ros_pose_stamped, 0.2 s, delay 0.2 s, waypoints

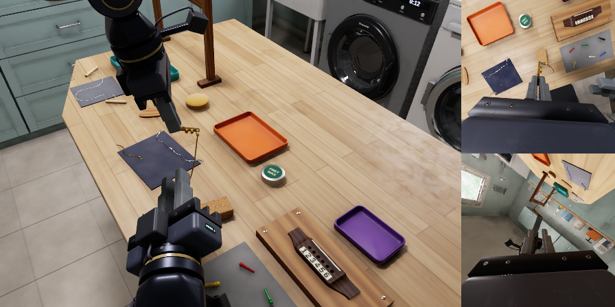R 506 -41 217, 53 85 1, -67 42 -62, 15. L 569 74 223, 21 -10 -97, -48 -88 -1, 4. Camera 357 -374 584, 44 61 -66, 80 -60 -1
right_pose: {position: {x: 0.5057, y: -0.0415, z: 0.2173}, orientation: {x: -0.525, y: 0.470, z: 0.123, w: 0.699}}
right_gripper: {position: 0.0149}
left_pose: {position: {x: 0.5689, y: 0.0736, z: 0.2231}, orientation: {x: 0.962, y: -0.249, z: 0.114, w: 0.023}}
left_gripper: {position: 0.0039}

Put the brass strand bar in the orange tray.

right_pose: {position: {x: 0.5062, y: -0.0416, z: 0.2171}, orientation: {x: -0.525, y: 0.471, z: 0.124, w: 0.698}}
left_pose: {position: {x: 0.6584, y: 0.1102, z: 0.1903}, orientation: {x: 0.963, y: -0.195, z: 0.183, w: 0.024}}
left_gripper: {position: 0.0004}
